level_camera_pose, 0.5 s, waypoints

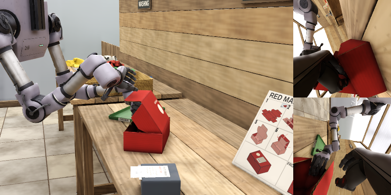R -56 283 1407, 72 46 52, -44 -26 86, 30, tips 15 24 124, 22 69 125, 5 70 125, -13 69 122, -33 70 109. L 19 424 1498, 81 16 -57, 55 14 82, 1, tips 15 -28 123, 20 -44 123, 5 -44 124, -11 -47 122, -29 -53 109. Base. Camera 523, 0 23 97, 100 -1 0
R486571602572546552456474586030t500500500i500500500m500500500r500500500l500500500 L505606624581516443555514582001t500500500i500500500m500500500r500500500l500500500 B500500500

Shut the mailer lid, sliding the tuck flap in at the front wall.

R493572601572546552455474585030 L505606624580516443556514582000t503488497i500502499m500503498r500502499l500502500
